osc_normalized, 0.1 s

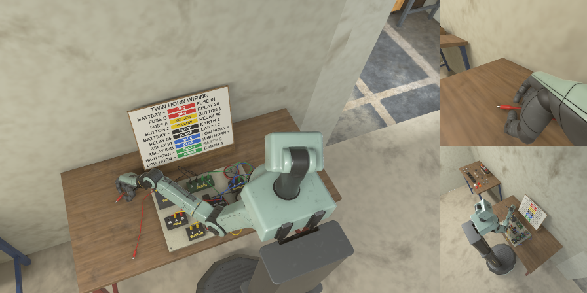R 560 452 20, -16 42 -89, 94 35 0, 10, tips 23 36 129, 23 77 131, 8 52 89, -14 49 80. Base. Camera -294 327 1574, 51 -22 -83, -35 -93 3

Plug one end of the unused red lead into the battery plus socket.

[0.002, 0.032, -0.034, -0.036, 0.000, -0.017, 0.82, 0.000, 0.000, 0.000, 0.000, 0.000, 0.000, 0.000, 0.000, 0.000, 0.000, 0.000, 0.000, 0.000, 0.000, 0.000]
